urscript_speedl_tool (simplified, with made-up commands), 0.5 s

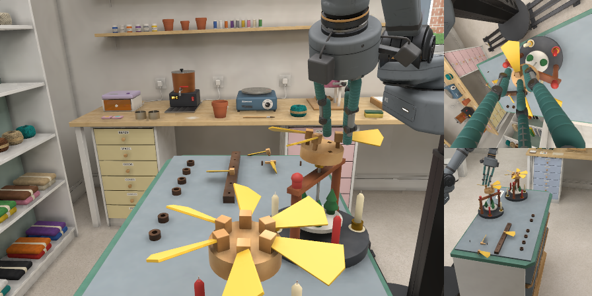R 212 179 590, 18 90 39, 25 34 -91, 31. Base. Camera 1256, -1 33 94, 100 4 0

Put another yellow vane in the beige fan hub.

speedl(in_tool([-0.006, -0.048, -0.061, -0.05, -0.02, 0.09]), a=5)
rq_move(193)
set_base([0.000, 0.000, 0.000])
